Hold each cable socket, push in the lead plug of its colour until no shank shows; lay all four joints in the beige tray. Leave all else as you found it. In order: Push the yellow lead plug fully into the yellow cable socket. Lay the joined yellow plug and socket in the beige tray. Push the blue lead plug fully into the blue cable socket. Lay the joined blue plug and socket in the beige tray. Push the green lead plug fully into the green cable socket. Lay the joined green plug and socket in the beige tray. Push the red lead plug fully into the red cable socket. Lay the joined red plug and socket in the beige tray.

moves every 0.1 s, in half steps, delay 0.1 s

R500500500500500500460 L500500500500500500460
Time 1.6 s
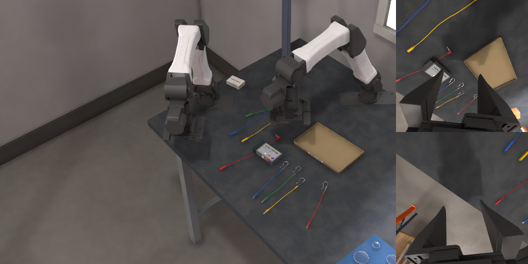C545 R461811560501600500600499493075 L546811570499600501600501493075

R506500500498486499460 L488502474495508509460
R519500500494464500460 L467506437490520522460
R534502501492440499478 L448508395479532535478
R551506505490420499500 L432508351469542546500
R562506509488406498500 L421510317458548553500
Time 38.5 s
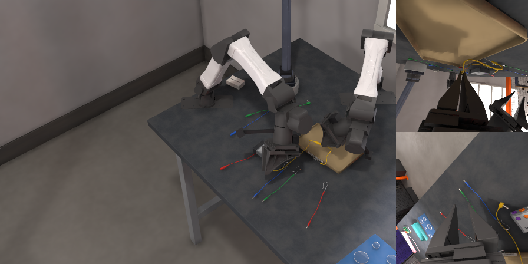C545 R523816516492588453468542585026 L572824552433562540447498415003

R464528477542418568500
R467532473540424561500
R470538472537432551500
R473550475530448540500
R474566482523466530500
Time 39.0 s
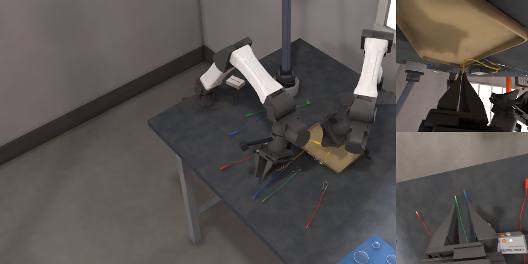C545 R519821513481592465431513571026 L572824552433562540447498415003

R480568491
R485556495
hold
hold
hold
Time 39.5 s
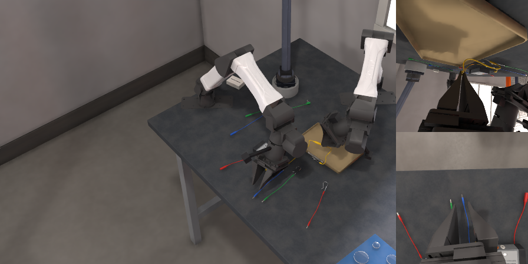C545 R517827512478592469425505566026 L572824552433562540447498415003

hold
hold
hold
hold
hold
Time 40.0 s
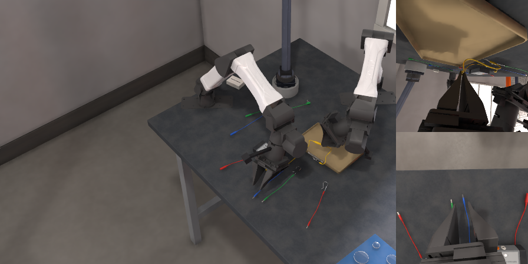C545 R518827511479592468424505565026 L572824552433562540447498415003

hold
hold
hold
hold
hold
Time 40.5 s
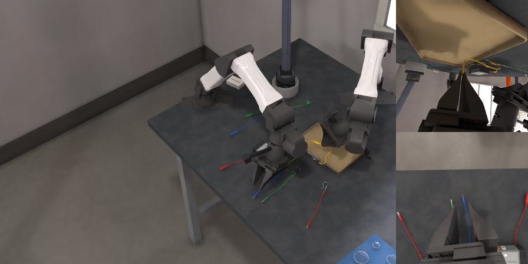C545 R518827511479592468424505565026 L572824552433562540447498415003

hold
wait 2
L508502496490500503500
L518514498487502500500
L525526502485502499500
L530536506488502498500
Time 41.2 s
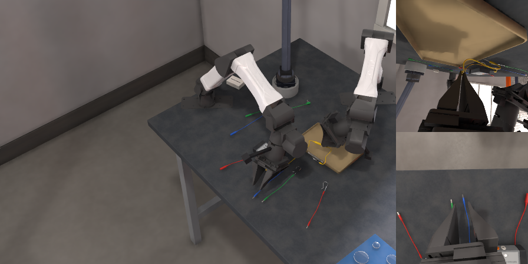C545 R518827511479592468424505565026 L572825553433562540447497415003

L529544508491500497500
L526550509495500496500
L522548510498500495500
L516542508499500496500
L513532505
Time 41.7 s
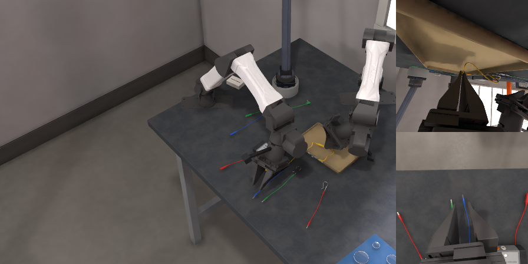C545 R518827511479592468424505565026 L576831556434563540447499415003

L510524501499500497514
hold
hold
hold
hold
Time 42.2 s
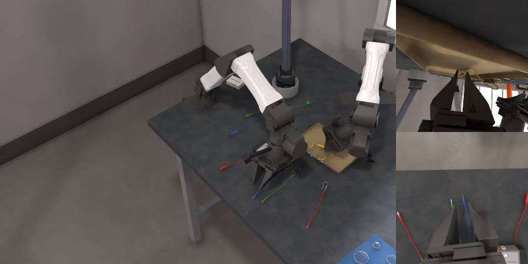C545 R518827511479592468424505565026 L576833556434563540447498415017

hold
hold
hold
hold
hold
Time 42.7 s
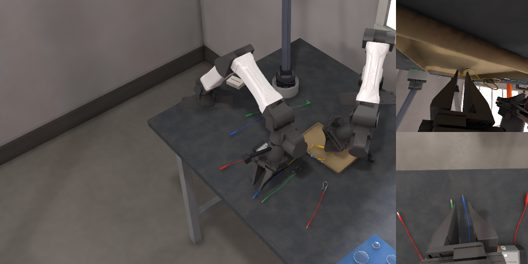C545 R518827511479592468424505565026 L576833556434563540447498415017

hold
hold
hold
hold
hold
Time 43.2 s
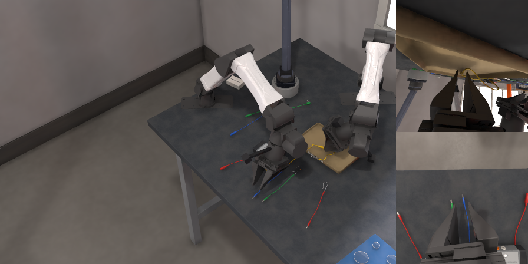C545 R518827511479592468424505565026 L576833556434563540447498415017

hold
hold
hold
hold
hold
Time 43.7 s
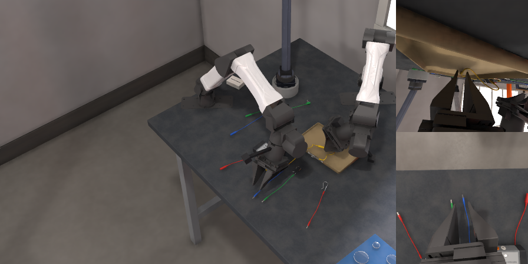C545 R518827511479592468424505565026 L576833556434563540447498415017

hold
hold
R496536499504498499490
R503550497504496495500
R503564497505496493500
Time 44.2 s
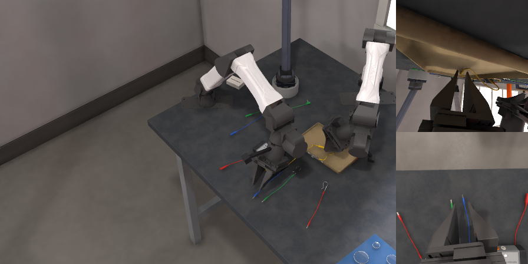C545 R518827511479592468424505565016 L576833556434563540447498415017

R500574500507496492500
R497576501
R495574502
R494568506507498498500 L508514501
R493558508508498501500
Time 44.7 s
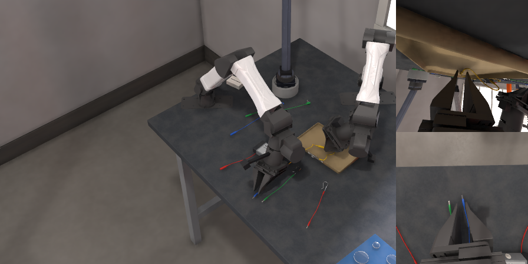C545 R517834511482593469424507565016 L576833556434563540447498415017

R495548507
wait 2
R495536513510500501500
R498534518512500502484
R497534520
hold
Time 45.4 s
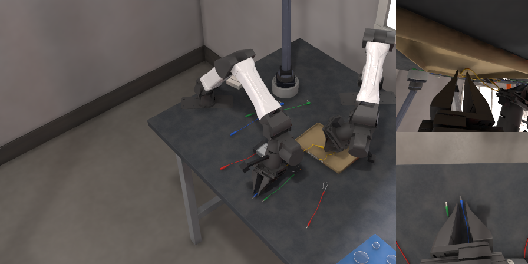C545 R517836512482593469424506565004 L576833556434563540447498415017

hold
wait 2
R480478502510496501500 L511510506504500495508
R464424487508494501500 L511498510506500494500
R450380480 L510466519511498487500
R438340472507496498500 L505430523514494478500
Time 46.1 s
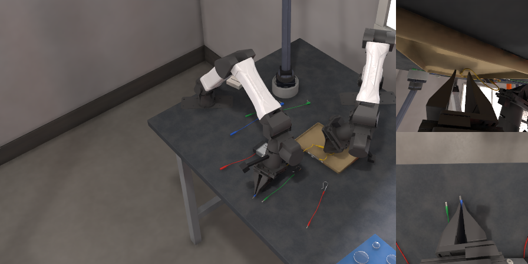C545 R516835512481594471423504564003 L576833556434563540447498415025

R446304466496500488500 L484412528518490455500
R459288477488502474500 L453406524515484435500
R465302503478510450500 L403430527508476418500
R459332532468516427500 L364468537501464407500
R442370567465522413500 L338496549495446407500
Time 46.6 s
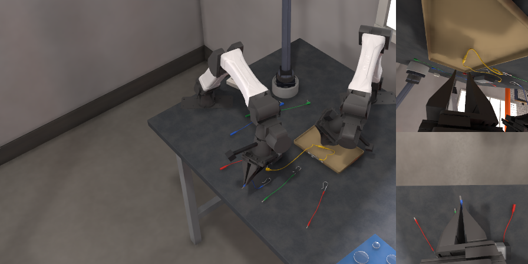C545 R507807505489593466426515566003 L569822559447574542449513415025

R423406592463526406500 L326512553486430412500
R415432603463528406500 L321520551477414426500
R416446606461526408500 L322514547471402443500
R415446608455526412500 L324504542467394463500
R411442613449526416500 L329500539467390480500
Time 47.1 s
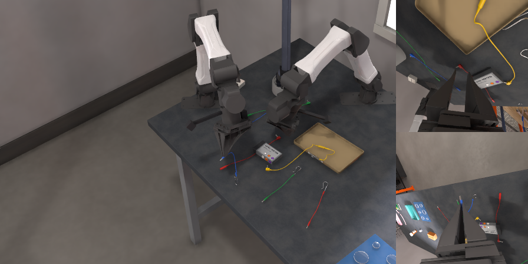C545 R489793523519584450453553570003 L538822571472593526479521404025

R408438616445528423500 L335500535470386496500
R408438616440530430500 L342500533473386505500
R407440618437532439500 L348502529477388517500
R407444620435536449500 L351502526481394525500
R407448620435540462500 L358508524485406531500
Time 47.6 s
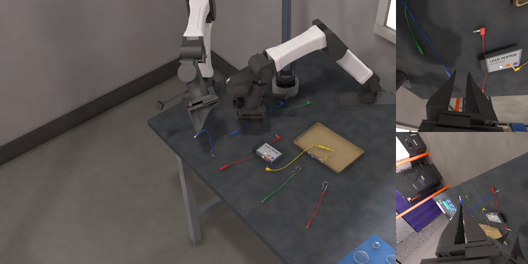C545 R468784545530556423492582556003 L513820579469595497529506404025

R405452619435544475500 L374518521489422532500
R410458610441546487500 L412546520493446521500
R417468598450546497500 L455570518495468507500
R431480580463540502500 L483570513498482499500
R444488561473534503500
